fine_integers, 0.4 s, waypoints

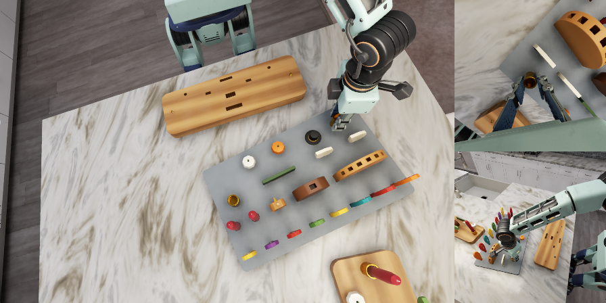R 560 302 67, 0 0 -100, 97 -23 0, 29. Camera 811 76 700, -33 -11 -94, 16 97 -17
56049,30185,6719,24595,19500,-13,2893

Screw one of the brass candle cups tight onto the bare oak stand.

50620,27951,9652,19143,24840,30,2139
